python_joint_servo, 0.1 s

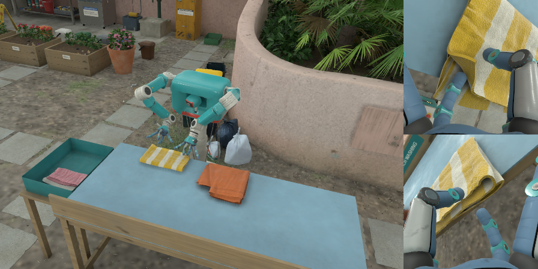R joints 97 25 -130 126 3 -98 -32, 459 -118 849, 94 12 -31, -31 -2 -95, 26, tips 0 -20 123, 92 0 112, 0 20 123, -97 0 108. L joints 109 37 -124 114 39 -49 -58, 511 121 844, 62 -9 -78, 77 -11 63, 32, tips 0 28 124, 96 0 108, 0 -17 124, -95 0 110. Torso joints 388. Base. Camera 2036 845 2095, -78 -31 -54, -40 91 5
right.servo_j([1.690, 0.442, -2.274, 2.196, 0.051, -1.716, -0.564])
right.gripper.move(0.026)
right.move_thumb(0.000, -0.020, 0.123)
right.move_index(0.092, 0.000, 0.112)
right.move_middle(0.000, 0.020, 0.123)
right.move_ring(-0.097, 0.000, 0.108)
left.servo_j([1.906, 0.648, -2.170, 1.994, 0.678, -0.856, -1.016])
left.gripper.move(0.032)
left.move_thumb(0.000, 0.028, 0.124)
left.move_index(0.096, 0.000, 0.108)
left.move_middle(0.000, -0.017, 0.124)
left.move_ring(-0.095, 0.000, 0.110)
torso.move(0.388)
base.move(0.000, 0.000, 0.000)

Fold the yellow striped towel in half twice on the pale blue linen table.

right.servo_j([1.687, 0.439, -2.275, 2.192, 0.050, -1.715, -0.564])
right.move_index(0.096, 0.000, 0.108)
left.servo_j([1.943, 0.632, -2.201, 1.952, 0.807, -0.757, -1.088])
left.gripper.move(0.021)
left.move_thumb(0.000, 0.022, 0.123)
left.move_middle(0.000, -0.011, 0.123)
left.move_ring(-0.097, 0.000, 0.108)
torso.move(0.389)
